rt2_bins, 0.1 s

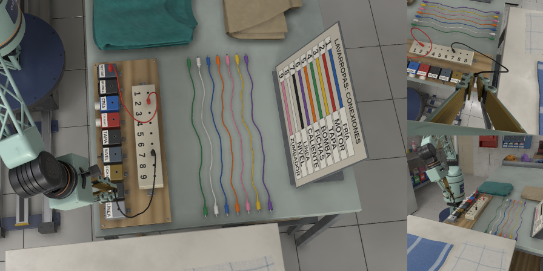R 484 -837 189, 36 9 -93, 8 -99 -6, 11. Base. Camera 645 -1232 1686, 7 33 -94, 99 -11 4

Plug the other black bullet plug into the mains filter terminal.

0 127 125 118 126 128 134 255 128 128 128
